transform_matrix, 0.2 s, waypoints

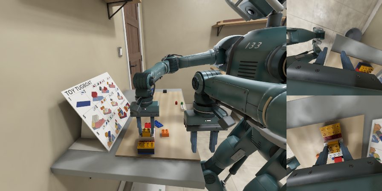R 486 62 75, 1 0 -100, 100 -3 1, 40. L 302 193 92, 0 1 -100, 100 1 0, 44. Base. Camera 437 571 401, 9 -94 -32, -99 -7 -7
right matrix: 0.027 1.000 0.008 0.486 1.000 -0.027 0.002 0.062 0.002 0.008 -1.000 0.075; gripper: 0.040
left matrix: -0.010 1.000 -0.001 0.302 1.000 0.010 0.012 0.193 0.012 -0.001 -1.000 0.092; gripper: 0.044
base: 0.000 0.000 0.000

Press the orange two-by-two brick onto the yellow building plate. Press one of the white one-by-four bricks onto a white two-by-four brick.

right matrix: 0.027 1.000 0.008 0.486 1.000 -0.027 0.001 0.062 0.001 0.008 -1.000 0.083; gripper: 0.046
